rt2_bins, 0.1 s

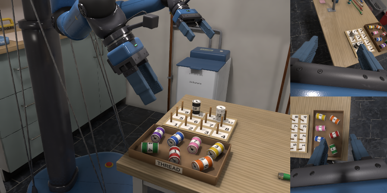R 362 -502 994, 54 -14 -83, -19 -98 4, 54. L 511 -44 1037, 54 -64 -54, -75 -66 3, 94. Base. Camera 398 -1051 1226, -9 91 -40, 100 9 0

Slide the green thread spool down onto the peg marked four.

0 129 130 124 130 142 132 127 128 128 128 128 128 128 0 128 128 128
